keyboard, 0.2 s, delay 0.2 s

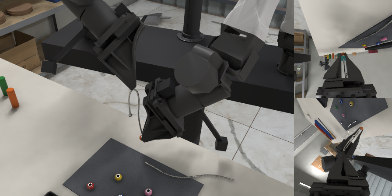R -32 305 439, 70 58 -43, 6 55 84, 0. L 0 433 432, -82 56 7, -9 0 -100, 13. Camera 475, 0 61 79, 100 0 0

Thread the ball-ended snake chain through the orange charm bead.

L> x2
